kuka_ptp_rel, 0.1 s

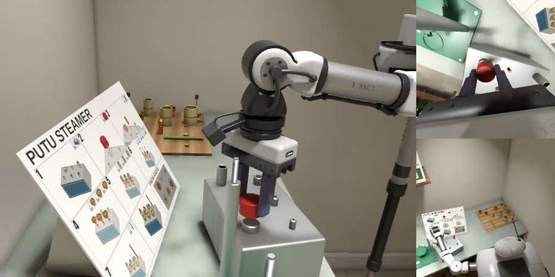R joints -94 98 83 77 84 98 -38, 584 488 153, 0 0 -100, 80 -60 0, 39. Torso joints 606. Camera 585 1030 473, 13 -92 -37, -99 -16 6

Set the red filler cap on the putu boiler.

PTP_REL {A1 -0.20, A2 -0.29, A3 0.29, A4 0.42, A5 0.44, A6 -0.50, A7 -0.12}
GRIP(33.7)
